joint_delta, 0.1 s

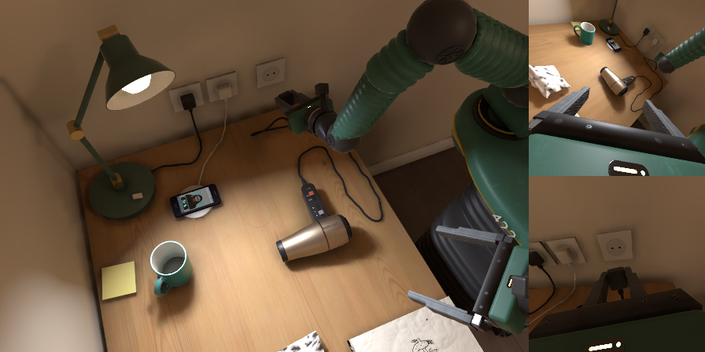R joints 6 51 -12 121 75 -54 171, 410 -537 124, 8 -90 -42, -99 -11 5, 35. L joints -8 1 -7 139 75 43 72, 410 15 280, 31 -67 -67, -79 -58 21, 110. Torso joints 604. Base. Camera 739 98 908, -20 -48 -86, -92 40 -1

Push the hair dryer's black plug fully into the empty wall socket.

R495564516448544400516465 L500502500501503500495500 T501 B500500500
